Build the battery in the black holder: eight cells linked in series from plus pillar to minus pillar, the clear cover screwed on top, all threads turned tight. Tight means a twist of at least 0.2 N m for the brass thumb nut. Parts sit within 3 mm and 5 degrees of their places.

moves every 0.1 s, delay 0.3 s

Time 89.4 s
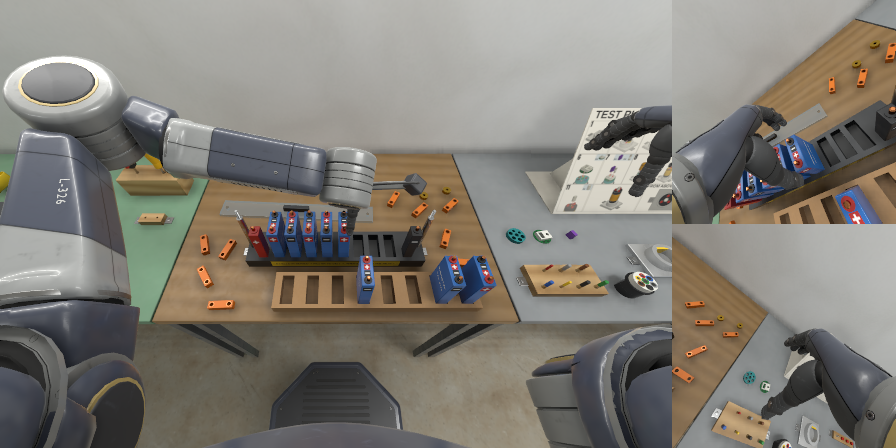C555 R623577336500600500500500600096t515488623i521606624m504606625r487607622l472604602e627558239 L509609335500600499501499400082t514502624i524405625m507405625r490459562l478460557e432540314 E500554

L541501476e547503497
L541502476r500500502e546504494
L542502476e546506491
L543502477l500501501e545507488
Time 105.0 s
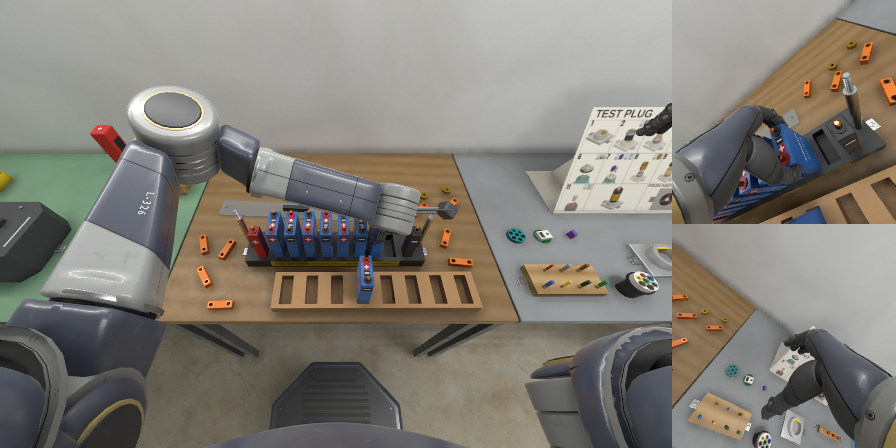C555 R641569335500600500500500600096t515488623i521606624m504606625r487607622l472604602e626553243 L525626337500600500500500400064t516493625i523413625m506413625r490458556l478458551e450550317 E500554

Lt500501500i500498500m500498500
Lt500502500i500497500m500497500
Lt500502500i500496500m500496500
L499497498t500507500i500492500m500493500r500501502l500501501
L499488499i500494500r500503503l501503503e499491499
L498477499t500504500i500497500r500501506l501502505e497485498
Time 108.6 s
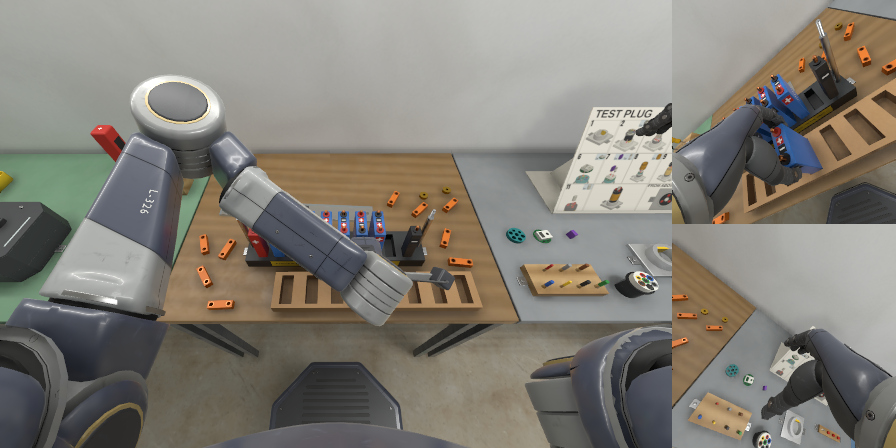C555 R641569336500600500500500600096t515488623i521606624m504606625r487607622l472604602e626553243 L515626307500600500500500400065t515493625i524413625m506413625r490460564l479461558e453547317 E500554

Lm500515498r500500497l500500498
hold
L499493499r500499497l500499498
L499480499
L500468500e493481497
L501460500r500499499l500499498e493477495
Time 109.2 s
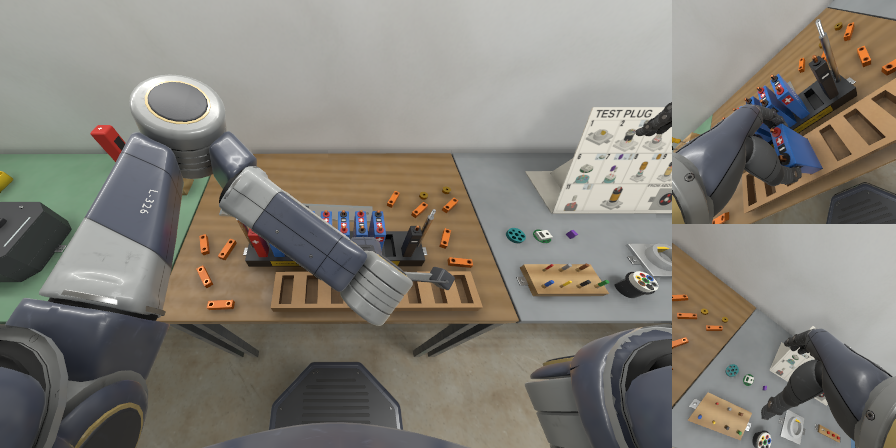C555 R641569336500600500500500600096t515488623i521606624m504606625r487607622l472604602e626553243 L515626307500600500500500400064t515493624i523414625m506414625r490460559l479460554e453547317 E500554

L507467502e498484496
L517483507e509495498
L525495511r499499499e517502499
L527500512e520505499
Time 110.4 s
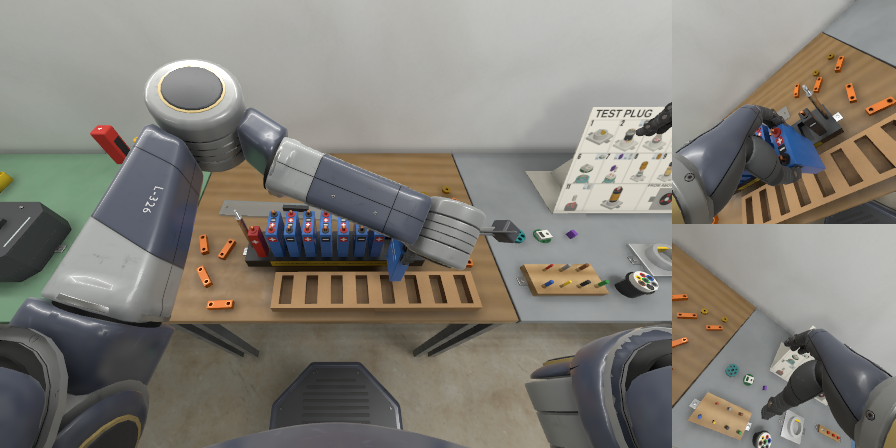C555 R641569336500600500500500600096t515488623i521606624m504606625r487607622l472604602e626553243 L534613319499600500500500400064t515493625i524414625m506414625r490458556l478458551e462542315 E500554

L499503524e496506502
L499507516e500506501
L498508508
hold
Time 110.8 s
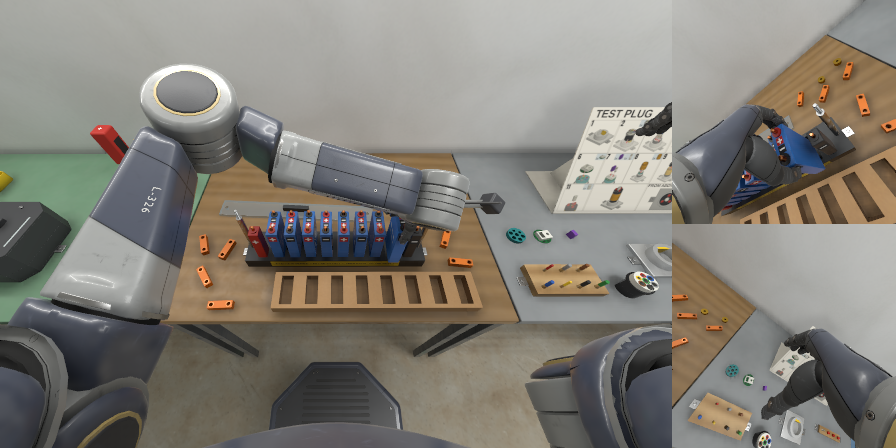C555 R641570336500600500500500600096t515488623i521606624m504606625r487607622l472604602e626553243 L535614332500600500500500400064t515493625i524414625m506414625r490458556l478458551e459544315 E500554

hold
hold
hold
L500498499
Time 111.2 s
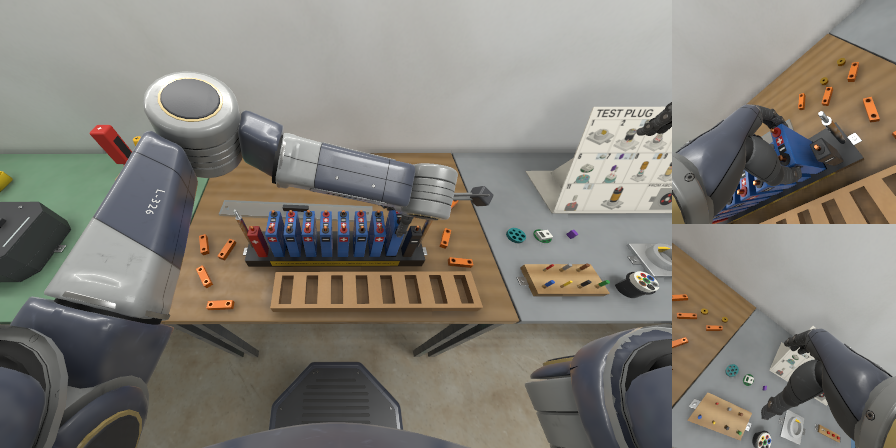C555 R641569335500600500500500600096t515488623i521606624m504606625r487607622l472604602e626552243 L535617337500600500500500400064t515493625i524414625m506414625r490458556l478458551e458545316 E500554

L501498500
L500501499
L499504499
L499508498
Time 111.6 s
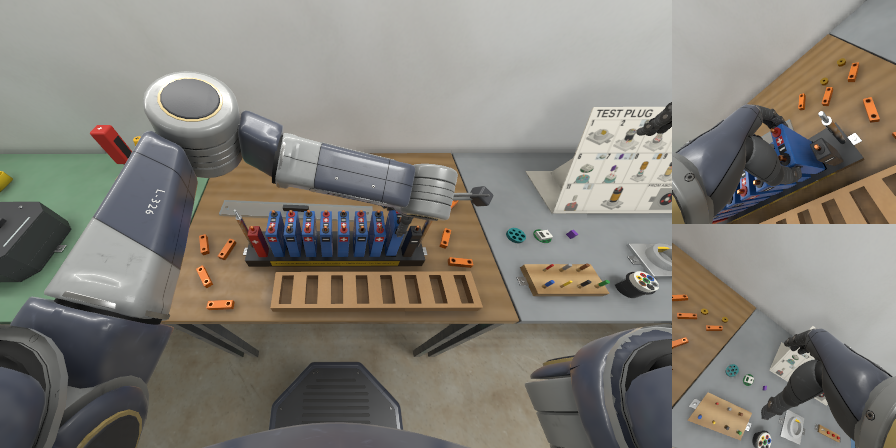C555 R641569335500600500500500600096t515488623i521606624m504606625r487607622l472604602e626552243 L535617337500600500500500400064t515493625i524414625m506414625r490458556l478458551e458545316 E500554

L499511499
L499513499
L499512499e505506500
L499507499
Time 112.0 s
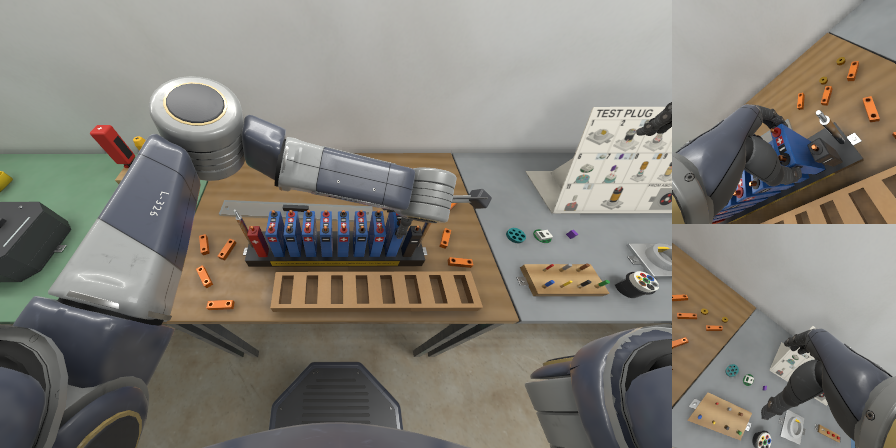C555 R641569335500600500500500600096t515488623i521606624m504606625r487607622l472604602e626552243 L535620337500600500500500400064t515493625i524414625m506414625r490458556l478458551e459547316 E500554

hold
hold
hold
L499499499t501478498i499510500m500511498r500499500
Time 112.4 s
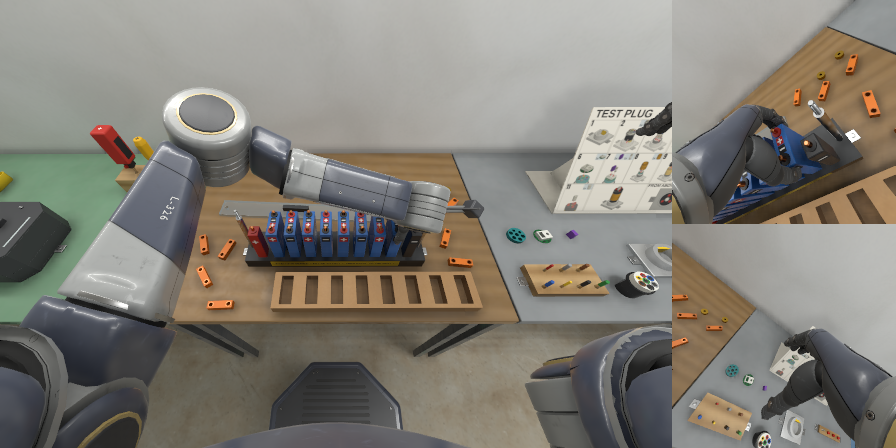C555 R641569335500600500500500600096t515488623i521606624m504606625r487607622l472604602e626553243 L535625337500600500500500400064t515493625i523414625m506414625r490458556l478458551e460550316 E500554

Lt500493500i500504500m500504500r500499500
Lt500501500i500499500m500499500r500501500
Lt500502500i500498500m500498500r500501500
Lt500503500i500496500m500496500
L499497499t500503500i500496500m500496500
L499486499t500507500i500494500m500493500r500500503l500502504
L498474498t500505500i500495500r500501503l500501503
L493463498r500501507l501502506e491479498
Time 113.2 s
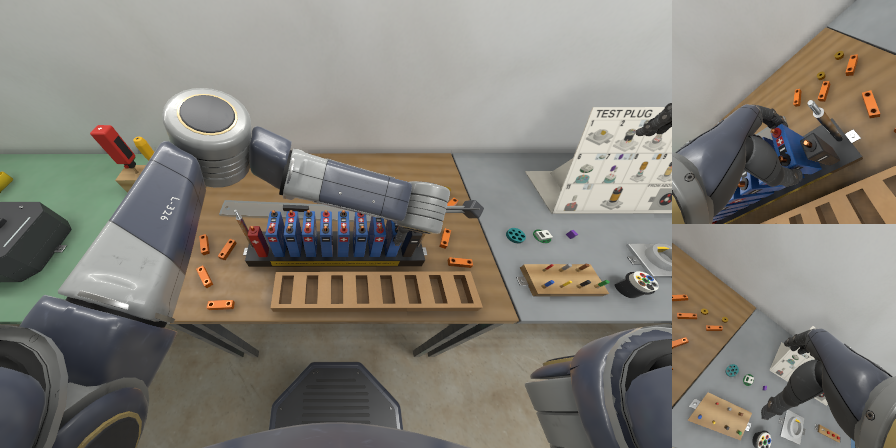C555 R641569336500600500500500600096t515488623i521606624m504606625r487607622l472604602e626553243 L535625337500600500500500400070t515496624i524411625m506411625r490458556l478458551e460550316 E500554

L486458496500502500500l501501503e482475498
L471467494500506500500l500500502e465477498
L456480492500510500500t500499500r500500502l500500502e450482497
L448490492500511500500r500500502e442488494
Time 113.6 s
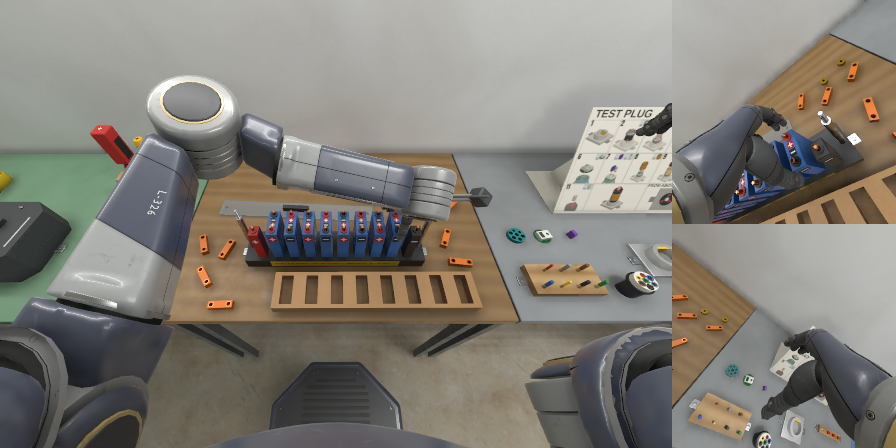C555 R641570336500600500500500600096t515488623i521606624m504606625r487607622l472604602e626553243 L534615337500600500500500400083t515502624i524405626m506405626r490459560l478460554e458545316 E500554

L448495491500511500500t500496500i500504500m500504500r500501503l501501503e441491489
L448499490499511500500t500489500i500512500m500512500e441493483
L449499490499511501500t500489500r500500501
L448500490500511501500t500489500i500511500m500512500
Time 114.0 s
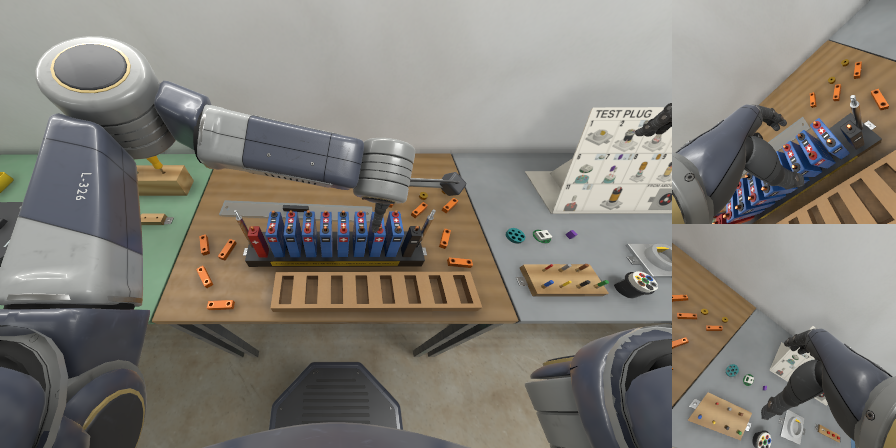C555 R641570336500600500500500600096t515488623i521606624m504606625r487607622l472604602e626553243 L518605335500600501488501401082t515502624i524405625m506405625r490459564l478461558e437536314 E500554

L448501491500511500500t500490500i500512500m500512500e436519468
L448501491499511500500t500490500i500512500m500512500e434533462
L447500492499510500500t500490500i500507500m500506500e439528452
L447499492500510500500t500491500i500505500m500506500e449515443
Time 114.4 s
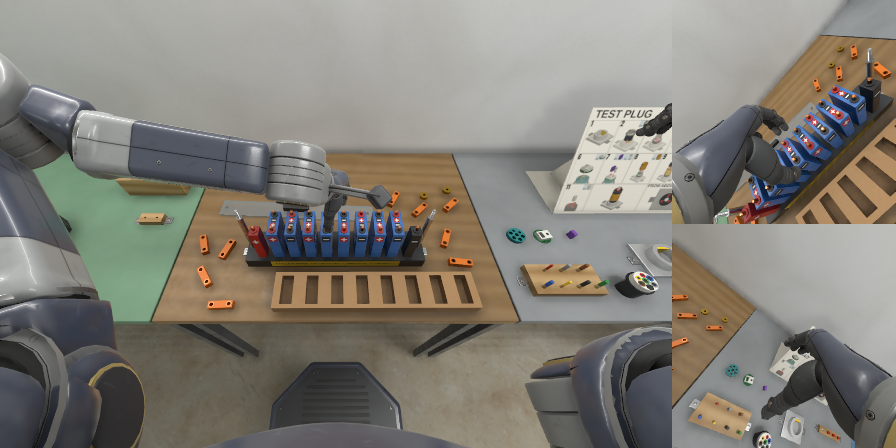C555 R641570336500600500500500600096t515488623i521606624m504606625r487607622l472604602e626553243 L496605331499600501471500404059t515490625i524417626m506417626r490460566l479461560e411534305 E500554

L448500491500511500500t500496499i500504499m500504499r500500499e457508436
L448500490500511500500t500499500i500502500m500503500r500500499e466507433
L447500491500511500500t500495499i500503499m500503499e474510433
L447500491500511500500t501487497i499506499m500506498r500500498l500499498
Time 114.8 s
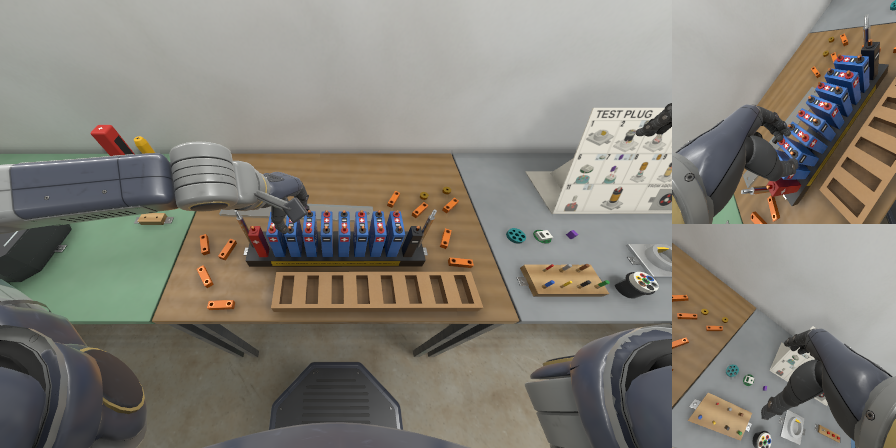C555 R641569336500600500500500600096t515488623i521606624m504606625r487607622l472604602e627553243 L474605327500600500456500410036t515479625i524428626m506428626r490460566l479461560e385545284 E500554

L447501492500511501500t500498500i500501500m500501500r500500501l500499500
L447501491500512501500t500504501i500498501m500498501r500500501
L448502491500512501500l500500501
L449506491500512500500e502523467
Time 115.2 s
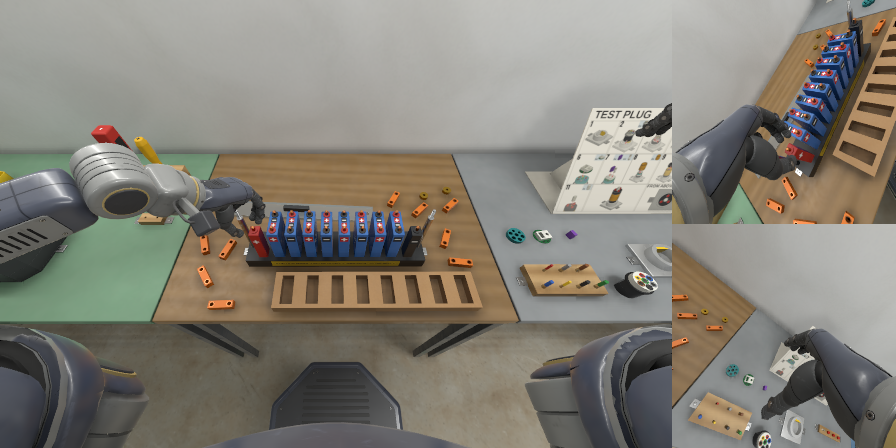C555 R641570336500600500500500600096t515488623i521606624m504606625r487607622l472604602e627553243 L451605324501600500442500419024t515472623i523433625m506433624r490460565l479461559e373550255 E500554

L451513491500511500500t500501500m500499500e504520475
Re500503501 L457524492500510501500e504522483
L465534493500508501500e504522488
L477543496500505501500e504522494
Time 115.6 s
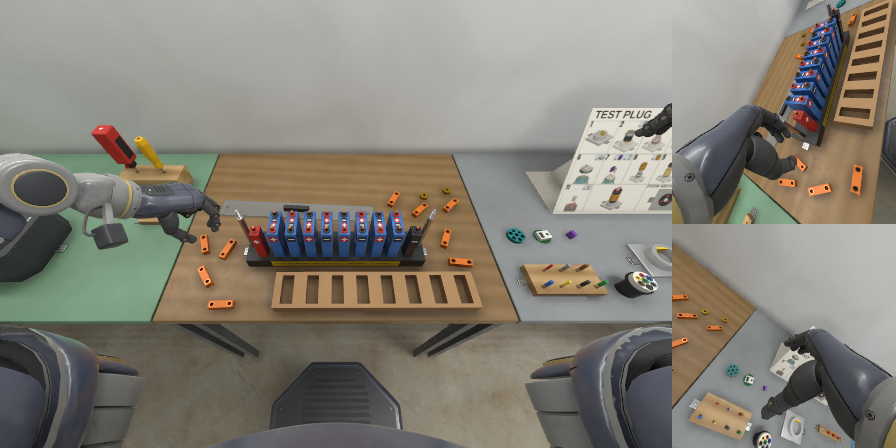C555 R641570336500600500500500600096t515488623i521606624m504606625r487607622l472604602e627553243 L429607320501600500429501430029t515476624i523431626m506431625r490460566l478460559e372561235 E500554

L489548498e503517497
L496550499500501501500e504520502
L499548499e505523502
L500540499e505520502
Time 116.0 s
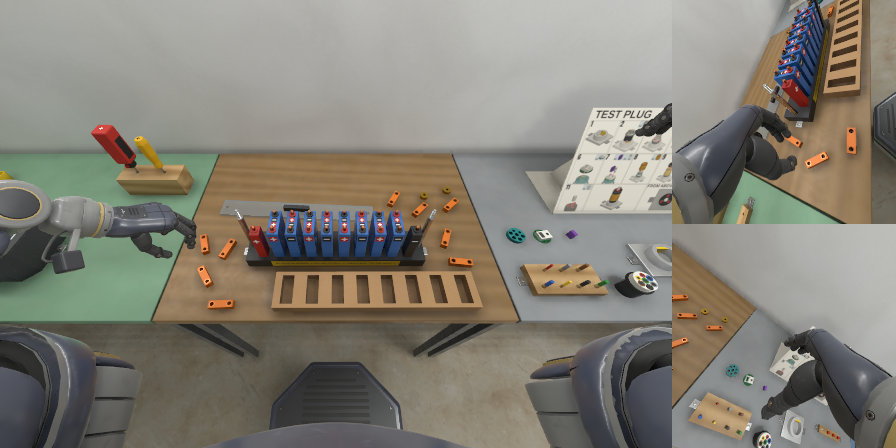C555 R641569336500600500500500600096t515488623i521606624m504606625r487607622l472604602e627553244 L414621318501600500422501438030t515476624i523431626m506431625r490460566l478460559e374571229 E500554

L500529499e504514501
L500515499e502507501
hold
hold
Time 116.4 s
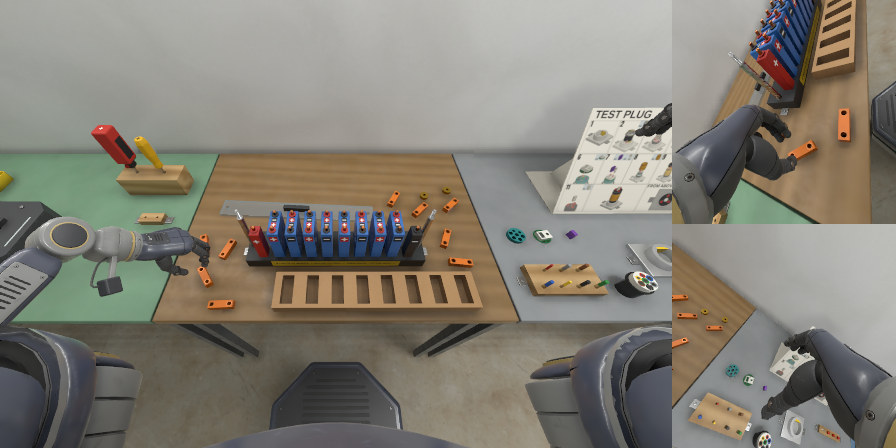C555 R641570336500600500500500600096t515488623i521606624m504606625r487607622l472604602e627553244 L413641317500600500421500439030t515476624i523431626m506431625r490460566l478460559e376580229 E500554

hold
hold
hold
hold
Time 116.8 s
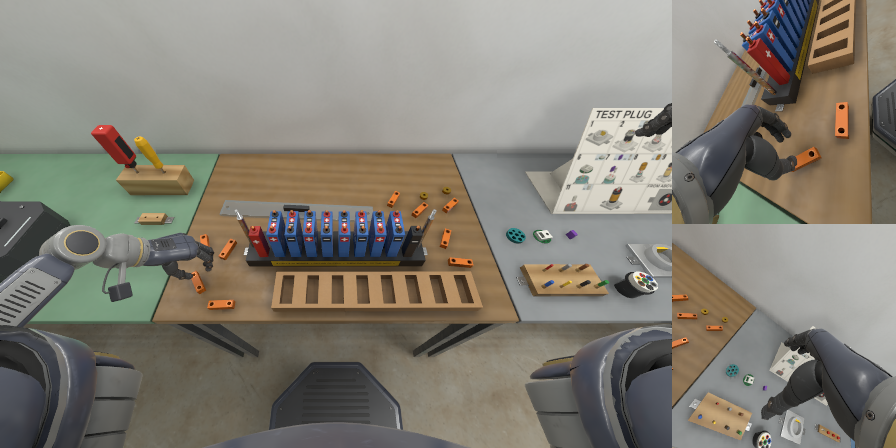C555 R641570336500600500500500600096t515488623i521606624m504606625r487607622l472604602e627553244 L413645317500600500421500439030t515476624i523431626m506431625r490460566l478460559e377582229 E500554

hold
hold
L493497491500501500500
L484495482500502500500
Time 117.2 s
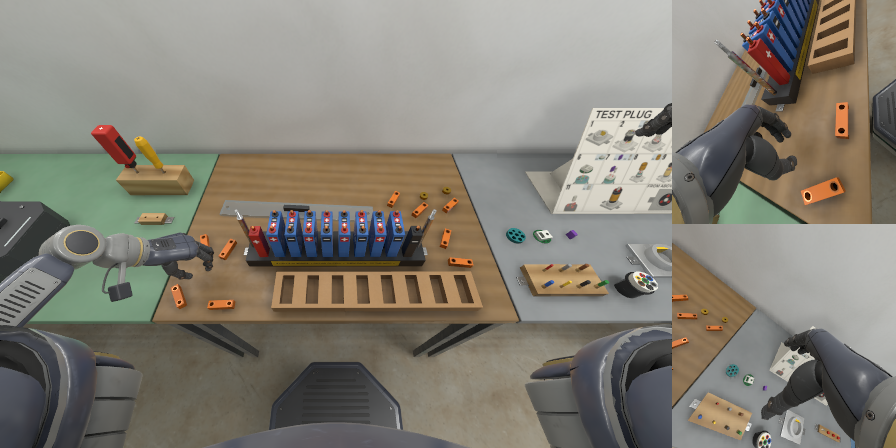C555 R641570336500600500500500600096t515488623i521606624m504606625r487607622l472604602e627553244 L413645317500600500421500439030t515476624i523431626m506431625r490460566l478460559e377582229 E500554

L477494475500503500500
L475495473500503500500
L481501479500503500500e505498483
L489507488e502499494
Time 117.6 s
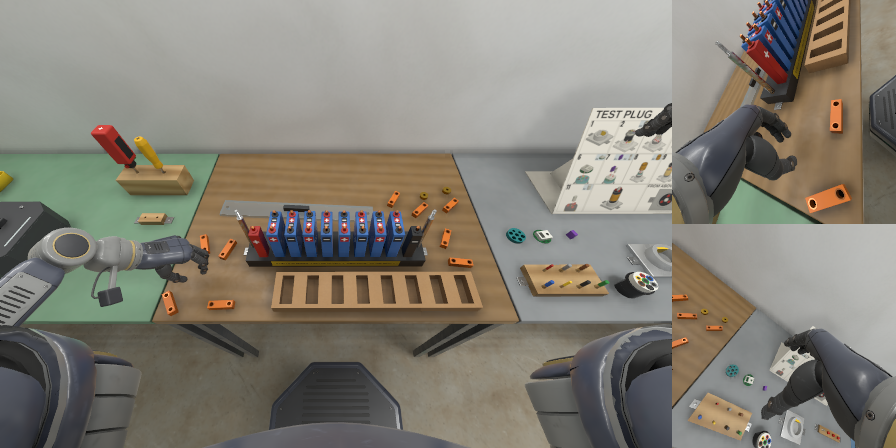C555 R641570336500600500500500600096t515488623i521606624m504606625r487607622l472604602e627553243 L410644314500600500420500440030t515476624i523431626m506431625r490460566l478460559e377581225 E500554

L495507495
hold
hold
hold
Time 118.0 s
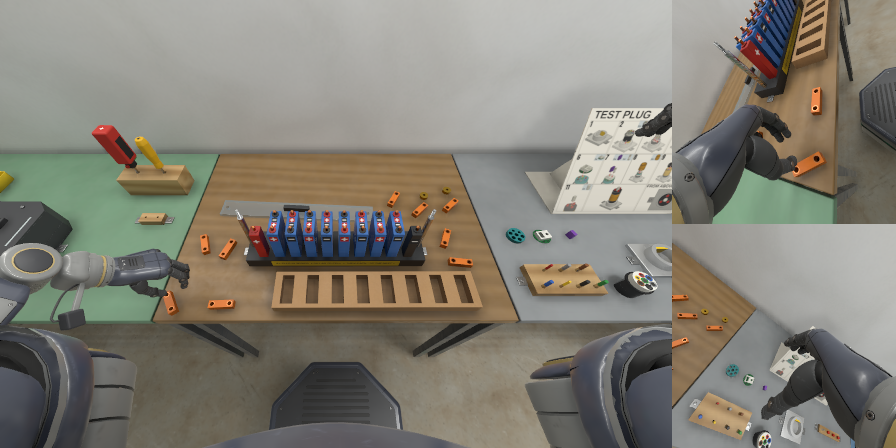C555 R641570336500600500500500600096t515488623i521606624m504606625r487607622l472604602e627553244 L402645306500600500418500443030t515476624i523431626m506431625r490460566l478460559e380580218 E500554

hold
hold
L498495498498500498500
L495490496495500496500
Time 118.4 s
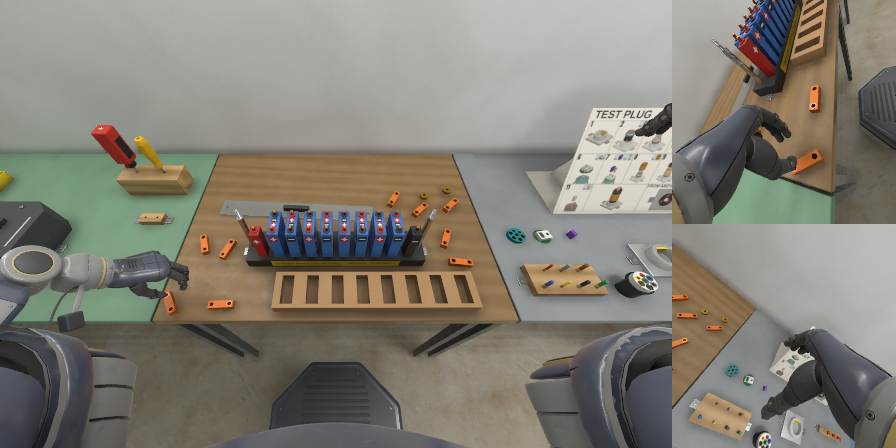C555 R641570336500600500500500600096t515488623i521606624m504606625r487607622l472604602e627553244 L401645305500600500418500443030t515476624i523431626m506431625r490460566l478460559e380580218 E500554

L489491491493500495500
L485496487492500494500
L489504490494500495500
L496510496496500498500
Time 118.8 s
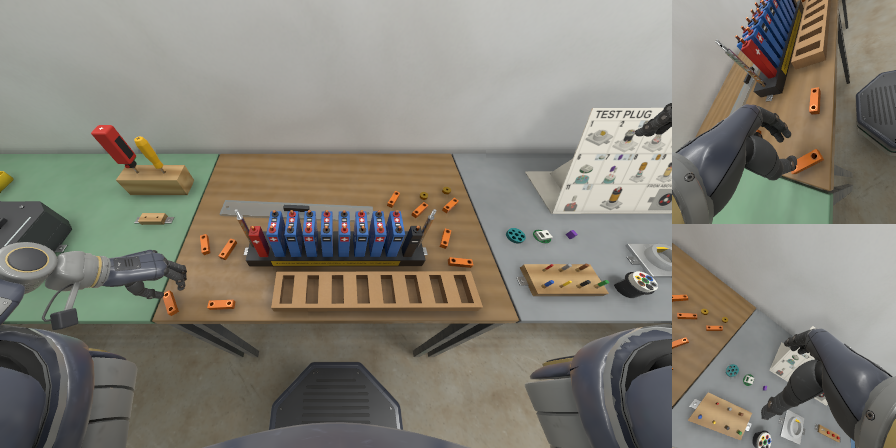C555 R641570336500600500500500600096t515488623i521606624m504606625r487607622l472604602e627553244 L401643304502600496418500443030t515476624i523431626m506431625r490460566l478460559e379579219 E500554

L499508498498500499500
L499503499
L500500499
hold
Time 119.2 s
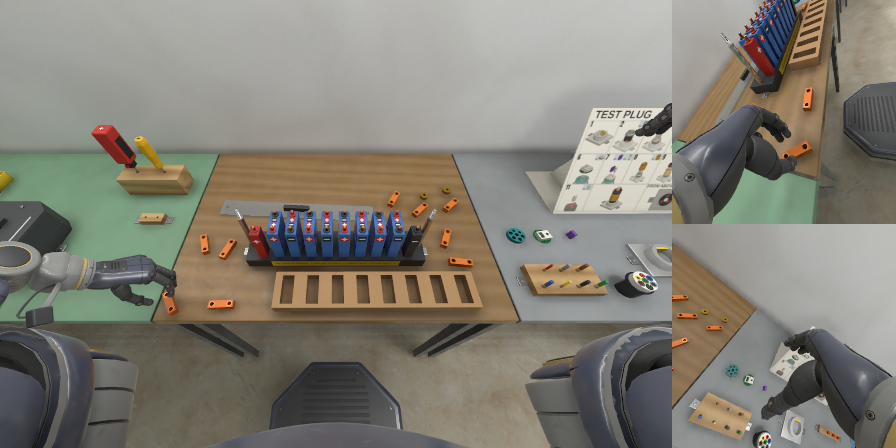C555 R641569336500600500500500600096t515488623i521606624m504606625r487607622l472604602e627553244 L397644301509599487418500443030t515476624i523431626m506431625r490460566l478460559e378579221 E500554

hold
hold
L500509500e500501501
L500517500501500501500
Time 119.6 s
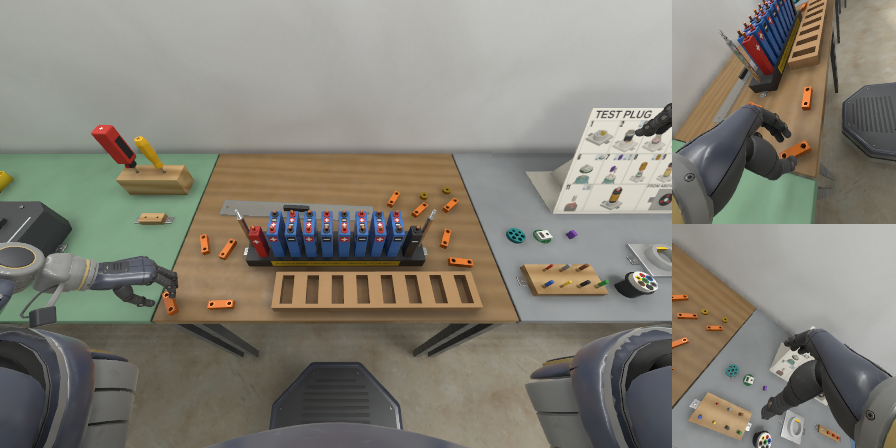C555 R641570336500600500500500600096t515488623i521606624m504606625r487607622l472604602e627553244 L397645300509599487418500443030t515476624i523431626m506431625r490460566l478460559e378580221 E500554

L500518499
L500515499t500496500i500505500m500504500
L499509499t500488500i500512500m500512500
L500504499t500496499i500503499m500502499
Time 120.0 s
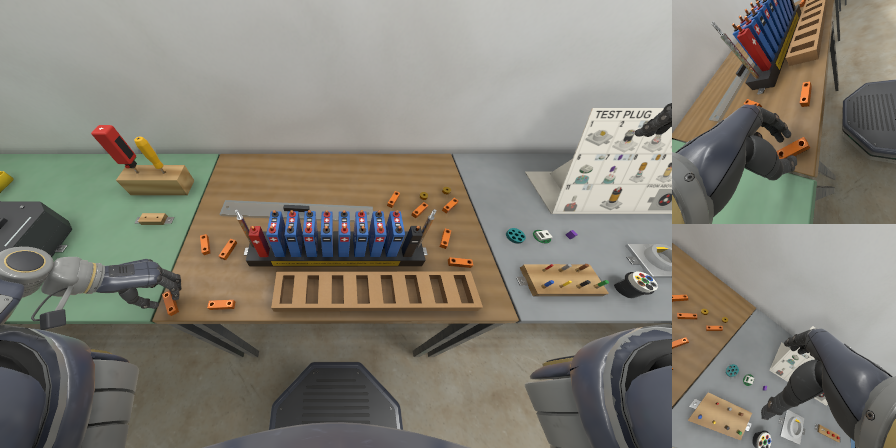C555 R641570336500600500500500600096t515488623i521606624m504606625r487607622l472604602e627553244 L397650301509599487418500443030t515476624i523431626m506431625r490460566l478460559e378581222 E500554

Lt500499500i500503500m500502500
Lt500498499i500503499m500502499
Lt501492498i500507499m500506499r500500498l501500499
Lt501486497i499509498m500508498r500500497l501500497
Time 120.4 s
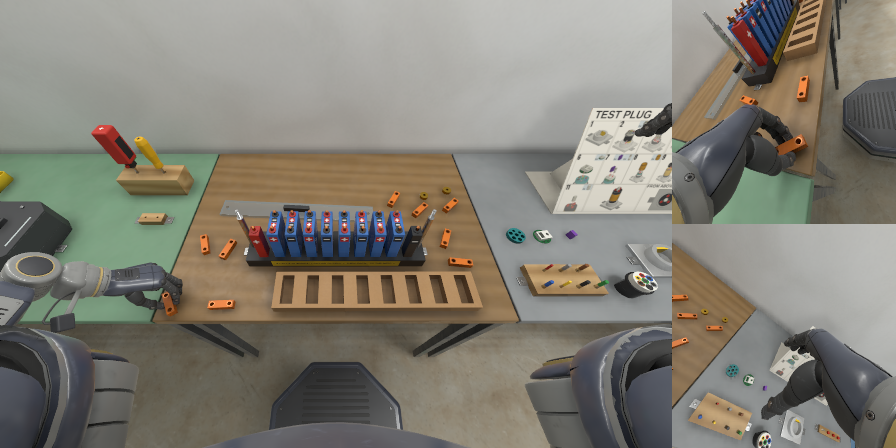C555 R641570336500600500500500600096t515488623i521606624m504606625r487607622l472604602e627553244 L397653301509599487418500443016t515469624i524439626m506438625r490460566l478460559e379583222 E500554

Lt501485496
Lt501486496m499506498r500500497
Lr500500497l501500498
Ll501500498
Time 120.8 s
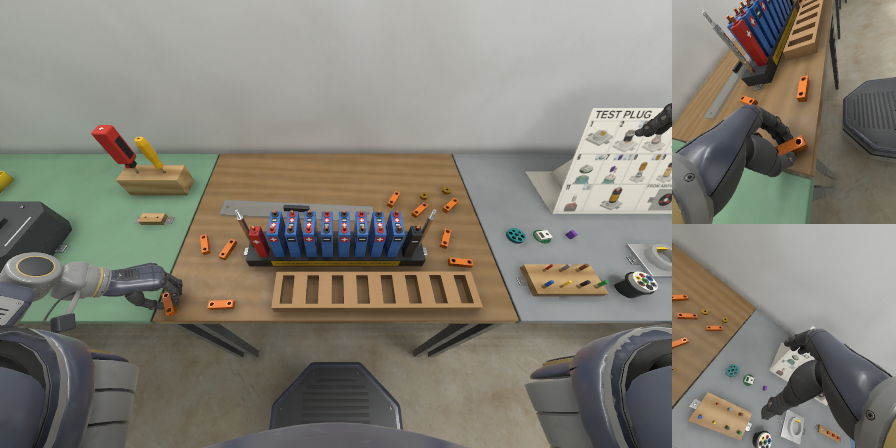C555 R641570336500600500500500600096t515488623i521606624m504606625r487607622l472604602e627553244 L397653300509599487418500443014t515469624i524440625m507439625r490460565l479460558e379584222 E500554

Lr500500497l500500498
Ll500500498e506514499
L500500500e513529498
Li499508497r500499497l500499498e517535499
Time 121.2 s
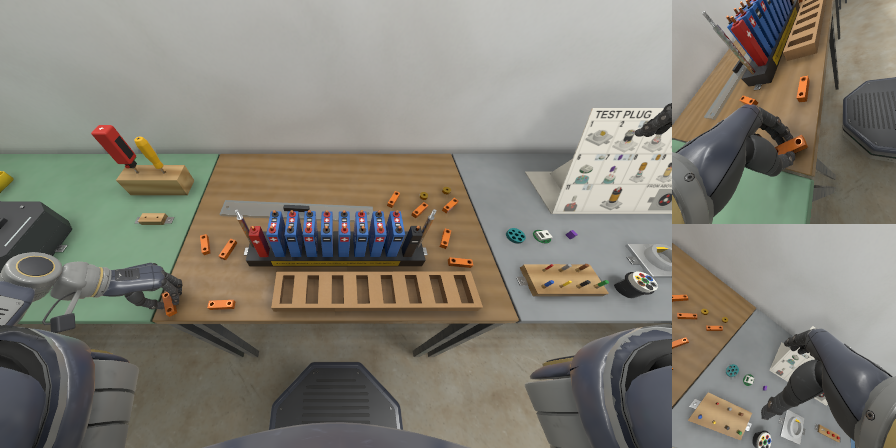C555 R641570336500600500500500600096t515488623i521606624m504606625r487607622l472604602e627553244 L397653300509599487418500443013t515468624i524440626m506439625r490460561l479460555e379583222 E500554

Le519535501
Le521534504
Lr500499499l500499499e522533507
Le522531510
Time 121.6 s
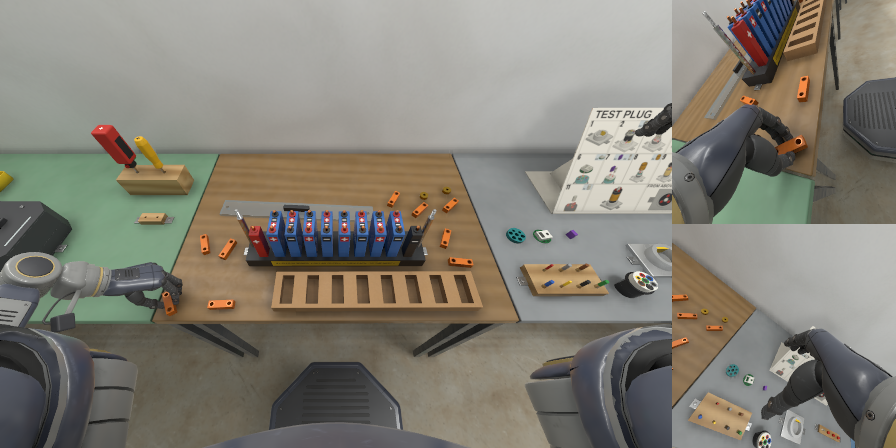C555 R641569336500600500500500600096t515488623i521606624m504606625r487607622l472604602e627553244 L397653301509599488418500443013t515468624i524441626m506439625r490460558l479460553e384593221 E500554

Le522529512
L500499499t502487496r499499499e522526514
L500491499500499500500e515517511
L500479499500496500500
